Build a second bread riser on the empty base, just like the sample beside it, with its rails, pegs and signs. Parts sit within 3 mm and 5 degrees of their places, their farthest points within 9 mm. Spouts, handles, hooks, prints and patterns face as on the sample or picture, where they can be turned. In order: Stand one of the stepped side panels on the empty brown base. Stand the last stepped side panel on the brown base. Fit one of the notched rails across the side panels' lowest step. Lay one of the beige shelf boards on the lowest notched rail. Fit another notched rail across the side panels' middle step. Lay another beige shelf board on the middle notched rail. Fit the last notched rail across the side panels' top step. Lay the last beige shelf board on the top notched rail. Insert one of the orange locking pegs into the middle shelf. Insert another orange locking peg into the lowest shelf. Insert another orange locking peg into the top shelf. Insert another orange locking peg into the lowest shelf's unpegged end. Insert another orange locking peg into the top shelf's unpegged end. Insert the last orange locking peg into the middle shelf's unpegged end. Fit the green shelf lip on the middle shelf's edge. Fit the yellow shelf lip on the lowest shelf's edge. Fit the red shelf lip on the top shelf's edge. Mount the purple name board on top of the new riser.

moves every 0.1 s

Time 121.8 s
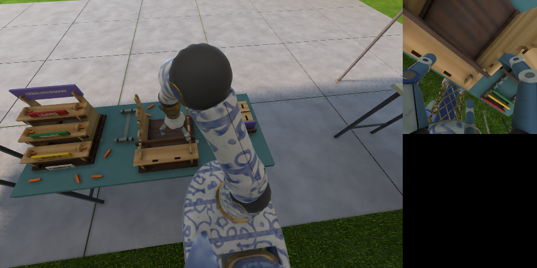C558 R469658358497599511596499529130t500426647i563536647m437536647e499542316 E493560

R542498518501468494500t500501500
R540501520501467495500
R538505522500468495500
R535508525500469495500
R532510529500469495500
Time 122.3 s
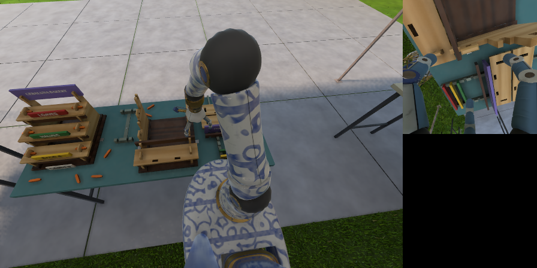C558 R494660368499599511558492581130t500427647i563537647m437536647e510541324 E493560

R529512532501469495500
R525513537501469495500
R522512540502470496500
R521511544502470496500
R520511548503470496500
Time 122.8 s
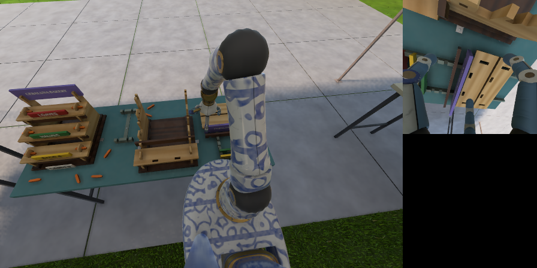C558 R509667384500599512502488599130t500427647i563537647m437536647e518549339 E493560

R519511552504469497500
R519510555504469497500
R521509560505470497500
R522509564506471497500
R523510568507471496500
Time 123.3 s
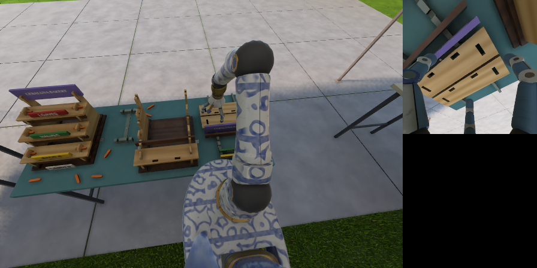C558 R521676404499599512446490584130t500427647i563537647m437536647e530563353 E493560

R525510572508472496500
R527509576508475497500
R529507580509478497500
R529506582510482497500
R529502581511488498500
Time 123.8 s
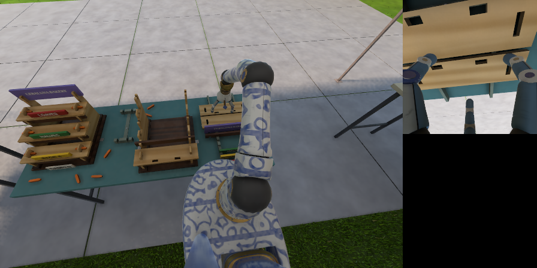C558 R534688426500599512413494548130t500427647i563537647m437536647e541585365 E493560

R527497575512493498500
R522491568512498499500
R518486560512502499500
R515483554
hold
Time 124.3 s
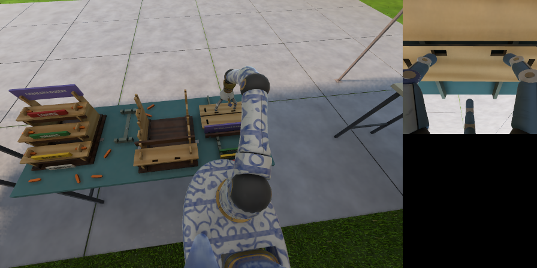C558 R539693434500599514408494539130t500427647i563537647m437536647e544596368 E493560

hold
hold
hold
R514487551509503500500
R515491552
R515493553
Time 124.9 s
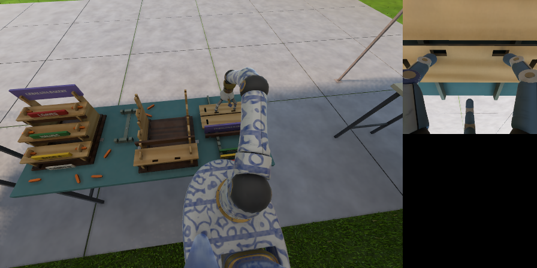C558 R539694435499599514408494538130t500427647i563537647m437536647e544599369 E493560

R515493553
R515491553
R515489554
R516484557512504499500
R516482561
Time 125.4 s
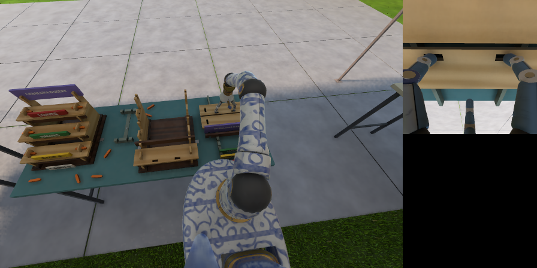C558 R539699435499599513408494538130t500427647i564537647m437536647e544603369 E493560

R516481565512505499500
R517480567i499500500
R518480568513505499500
R519480568514505499500
hold
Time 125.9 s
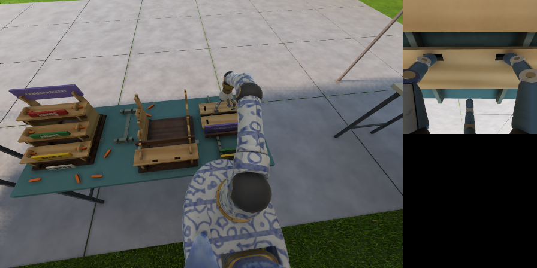C558 R539699439499599513408494538131t500427647i564536646m437536647e542608370 E493560

R520480562i498501500
hold
R520480560
Ri498500501
R521479562512506499500t500495500i504503501m495503500
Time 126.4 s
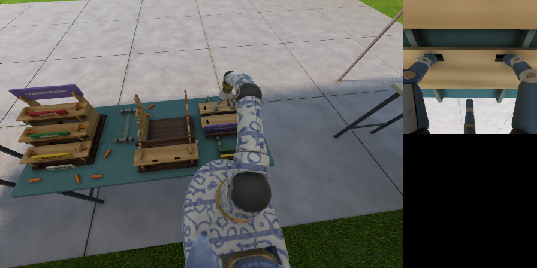C558 R539699439499599514408494538130t500427647i563537646m437536647e542608370 E493560

R523475566511506499500t500491500i507504501m493504500
R524474564510506499500t500491500i508504500
R523477557508506499500t500497500i504502500
R523481551507506499500i500499500
R524484549507506498500
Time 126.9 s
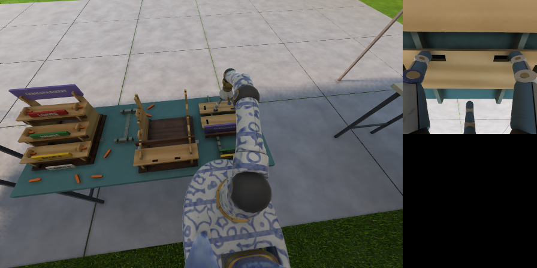C558 R539698438500600507408497538142t500419647i571542647m430540647e541611370 E493560

R524487551508506498500
R522490556
R522492561512506499500
R522492563
R522489564
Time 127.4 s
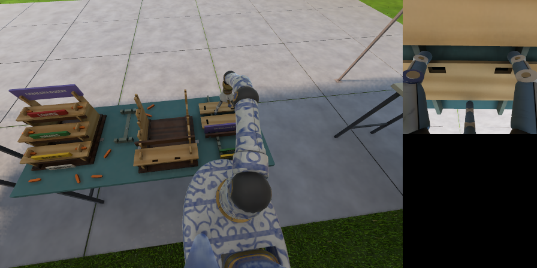C558 R540702434501600502407500538142t500419647i570540647m430540647e540613370 E493560

hold
hold
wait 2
R523483564
R524483564
R524483564
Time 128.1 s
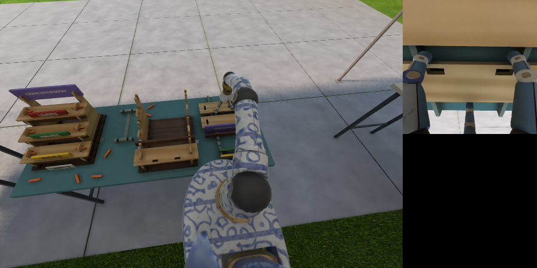C558 R540703434500600502407500538142t500419647i570540647m430540647e540614370 E493560

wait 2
Rt500504500i499499499m501500499
Rm503499500
Rt500505499i498499499m504498500
Rt500505500i496498500m505497501
Ri495497500m506497500
Rm506497500
Rt500504500m506497500
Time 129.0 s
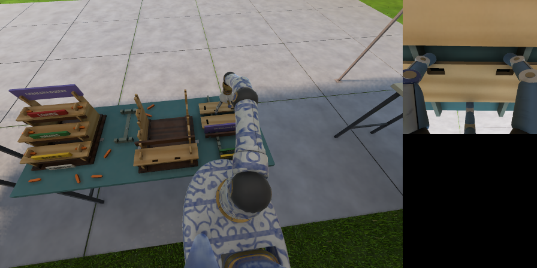C558 R540703434500600502407500538131t500426647i564536647m437537647e540615370 E493560

Rt500503499m507495500
Rt500503499m509494501
Rt500505500i498501501m511492501
Rt500506501i496502501m513489502
Rt500507502i495503501m514488502
hold
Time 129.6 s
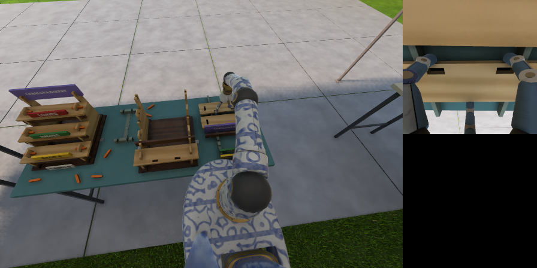C558 R540703434500600502407499538128t500428646i564536647m439536646e540615370 E493560

R523478563
R522472562
R520462558
R517453551512505500500
R512447538510504500500
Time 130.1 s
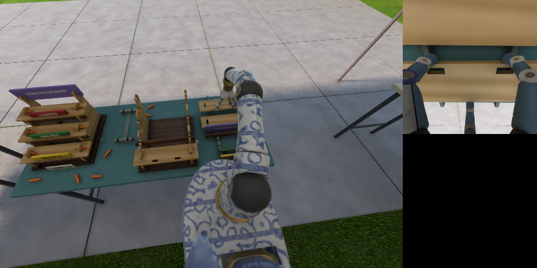C558 R540692432500600502408500538128t500428646i564536647m439536646e542605370 E493560

R507442525508504500500
R503440513507503501500
R501441504506502501500
R500444497504501501500
R497446491503501501500
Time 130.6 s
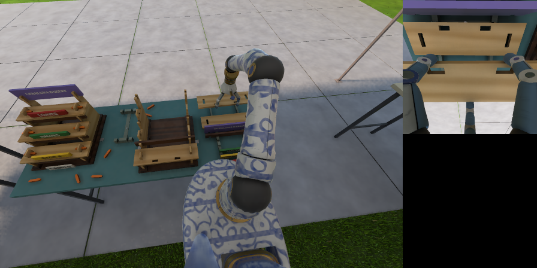C558 R537668418500600502408500539128t500428646i564536647m439536646e544576360 E493560

R495448487502501502500
R494451483501501502500
R491455479500500501500
R486459475499500501500
R479467473498500502500
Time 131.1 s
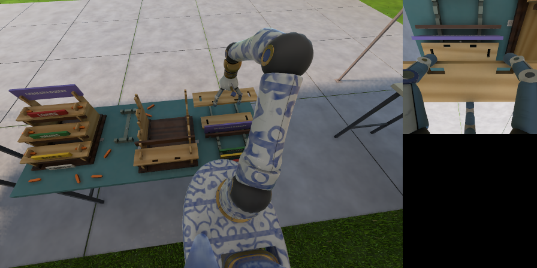C558 R531645400500600502408499539128t500428646i564536647m439536646e542553343 E493560

R471477473497499502500
R461488473
R454499474
R450506476496500502500
R448511477
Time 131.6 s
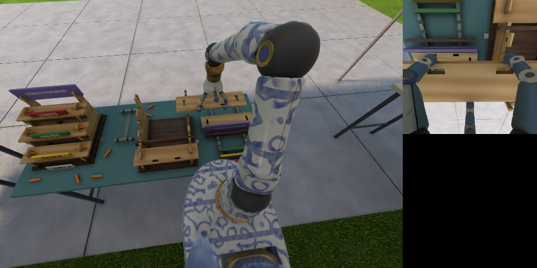C558 R509639384499600502408499540128t500428646i564536647m439536646e534543331 E493560

R447513477
R448514478496499501500
R448514479
R447513480497500501500e488479461
R446512480498500501500e489480463
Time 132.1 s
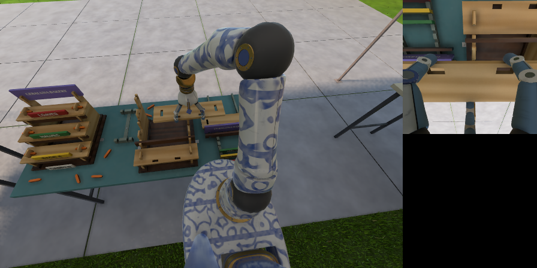C558 R482644372500600501408499540128t500428646i564536647m439536646e524543332 E493560

R447512481499500501500
R449515482499500501500
R450517484
R451521486
R455523489
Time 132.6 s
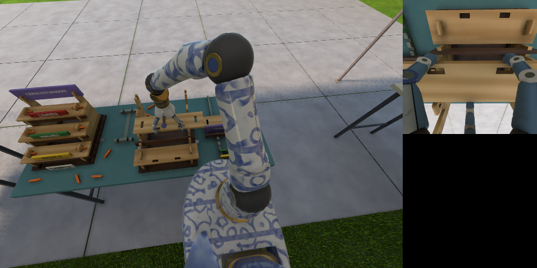C558 R457654362500600501408500540128t500428646i564536647m439536646e511550337 E493560

R465523493
R476523497
R487517500501500501500
R493511502
R496505501
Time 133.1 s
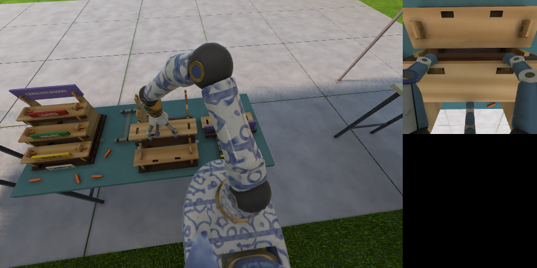C558 R449664360499600502409499540128t500428646i564536647m439536646e503556341 E493560

hold
R496499502
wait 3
R495498502
R494497502
hold
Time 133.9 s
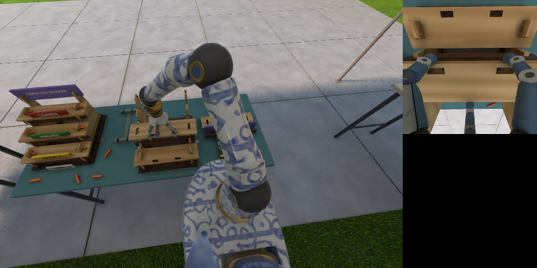C558 R449664360499600502409499540128t500428646i564536647m439536646e503556341 E493560

R495498501
hold
R495499502
hold
R495501503499499500500
R495503504
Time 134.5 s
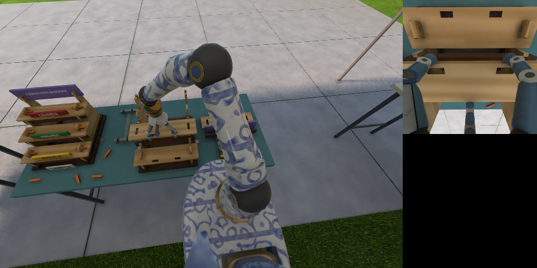C558 R449664360499600501408499540128t500428646i564536647m439536646e502557341 E493560

R495505504
R495506503
R495506502
R496507503
R496509503
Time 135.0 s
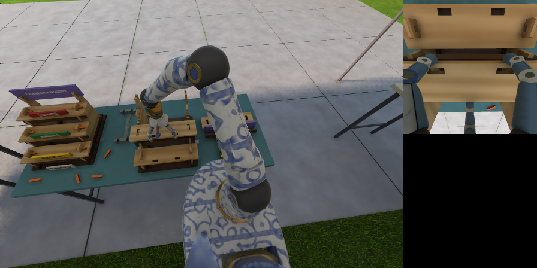C558 R449669361499600501408499540128t500428646i564536647m439536646e501559343 E493560

R495512502
R495514502
R495513502
R495511502
R495509501
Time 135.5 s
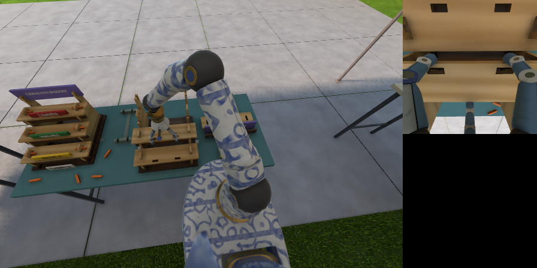C558 R448676361499600501408499540128t500428646i564536647m439535646e499563345 E493560

R495505502
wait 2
Rt500500501i499500500m510492502
R495499502t500500501i499500500m503498501
R495494502t500501500i500501500m499500500
R496489502t500500499i501502500m499501500
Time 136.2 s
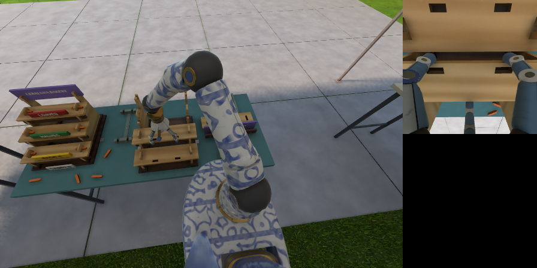C558 R448676361499600501408499540130t500426646i564535647m438535646e499563345 E493560

R497487502t500498500i502502500m499501500
R496489502t500496500i503502500m497502500
R495493502t500492500i506504500m492505500
Rt500494500
hold
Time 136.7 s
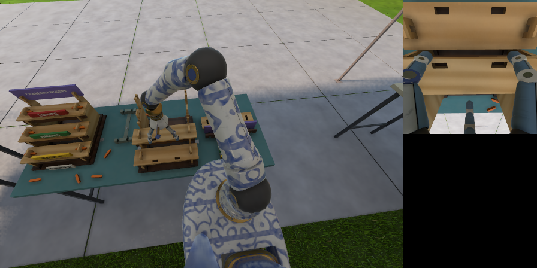C558 R448671361499600501408499540142t500418646i571541646m429541646e500560343 E493560

hold
hold
hold
R498495502499501500500t500508501i495497500m506497501
R501488501500504500500t500513501i490495500m511494501
R511482499501510500500t500512500i490495500m511494500
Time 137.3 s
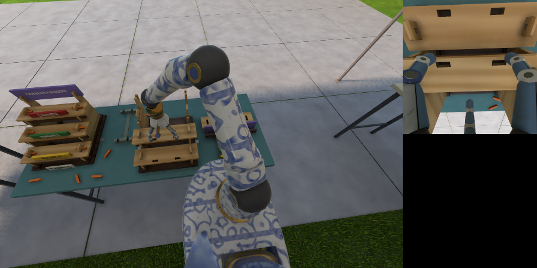C558 R450667360499600501410498544129t500428647i564537647m437536647e501558342 E493560

R522478497501517500500t500508499i491495499m509495499
R532480497500524501500t500505500i491494500m509495500
R535485497500527501500t500504500i490494500m510494500
R532490498501526500500t500505500i490494500m511494500
R525494499501523500500t500506500i490494500m510494500
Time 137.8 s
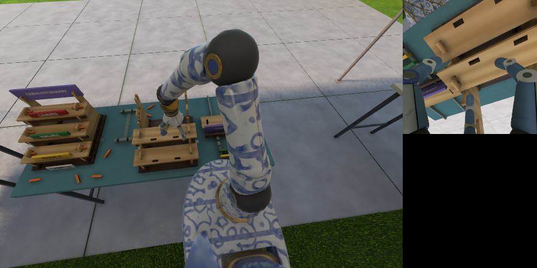C558 R469659358498600505438495579100t500438647i549528647m452528647e511546331 E493560

R523497501500522501500t500508500i490494500m510494500
R523499503500523501500t500508500i490494500m510494500
R524500503501525501500t500509500i490494500m510494500
R525501503501526501500t500509500i495497500m504498500
R526503504501528502500t500509500i495498500m505498500
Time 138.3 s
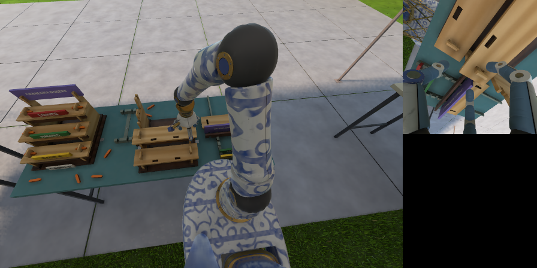C558 R482659358498600507476492597073t500450647i537521647m464521647e516541326 E493560

R527504506501530502500t500511500i496498500
R527505507501531503500t500503499i494497499m505497499
R526507506500531503500t500513497i481489494m518489494
R526509507500531502500t500504500i499500500m500499500
R527511508501531502500t500509499i494496498m506496498
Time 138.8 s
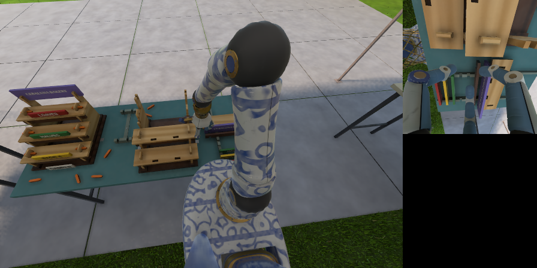C558 R499662361497599511534490594045t500464645i524514644m476514644e519540324 E493560

R528512509501531503500t500498501i509505502m491505502
R528513510501531503500
R528514510501531503500i507504502
R527515510501531503500m497502501
R527515512501529504500
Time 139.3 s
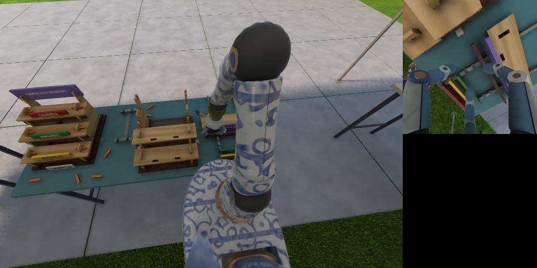C558 R515670365497599516585494553059t500463646i533519647m467519646e522542329 E493560

R526513514501527504500
R523512515501525503500
R520512516502523503500
R520513517502522504500
R521514517502523505500
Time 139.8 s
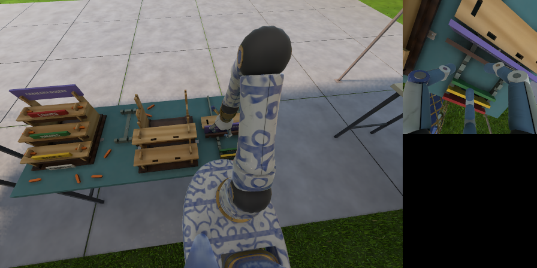C558 R527677370497598518599500514060t500462646i533519647m467519647e527547338 E493560

R525518519502525505500
R529522521502527506500
R529524523502525506500
R526523522502522505500
R519518518501515504500
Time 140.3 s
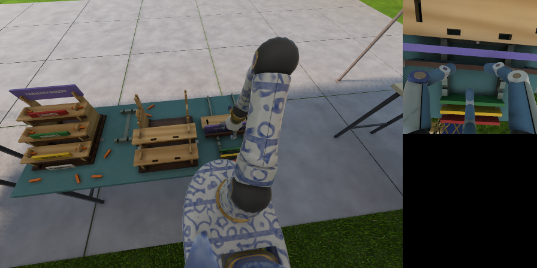C558 R543690378498598522594509467060t500462646i533519647m467519647e540557348 E493560

R512512514501509503500
R506506509
hold
hold
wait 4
R502503503
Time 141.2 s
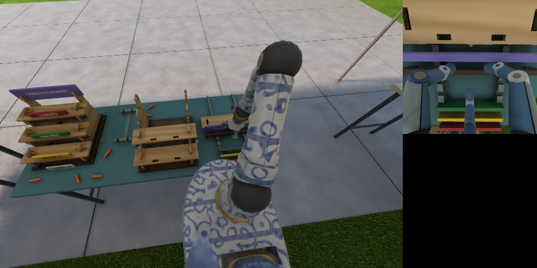C558 R546692380498597523592511463060t500462646i533519647m467519647e544560350 E493560

hold
hold
hold
R501506504498501501500
R501511504
